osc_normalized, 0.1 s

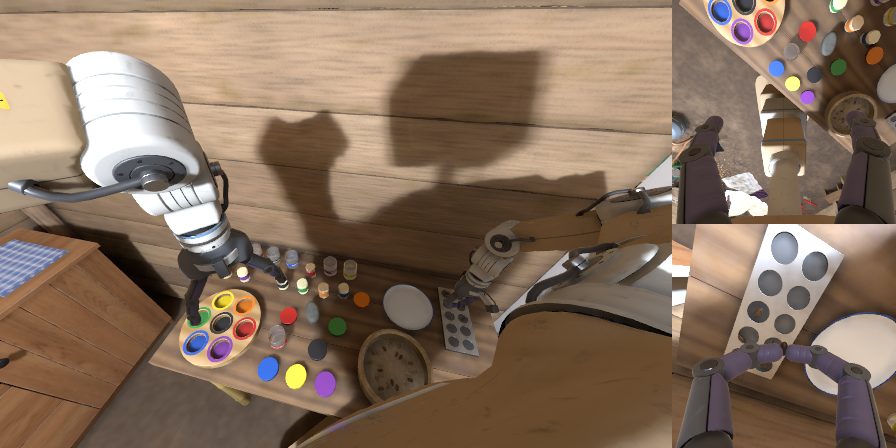R 183 -563 78, 0 0 -100, 35 94 0, 2, tips 0 -9 130, 0 9 131. L 348 -16 397, 0 0 -100, 0 -100 0, 126, tips 0 75 146, 0 -74 147. Base. Head -32 42. Camera 85 -49 753, 63 -39 -67, -53 -85 0

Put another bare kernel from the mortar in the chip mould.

[0.000, 0.004, -0.085, 0.000, 0.000, 0.000, 1.00, 0.000, 0.000, 0.000, 0.000, 0.000, 0.000, 0.000, 0.000, 0.000, 0.000, 0.000, 0.000, -1.00, 0.000, 0.000, 0.000, 0.000, 0.000, 0.000, 0.000, 0.000, 0.000, 0.000, 0.000]
